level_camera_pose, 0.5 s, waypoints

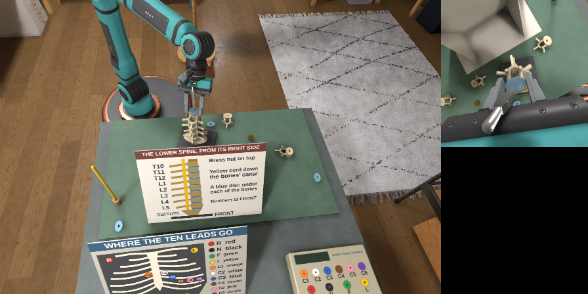R -68 744 627, -8 90 -43, -98 1 19, 40. Base. Camera 989, 3 84 53, 100 -4 0
R483686407492590457402501519040 B500500500

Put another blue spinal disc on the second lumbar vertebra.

R483688407492590457402501519036
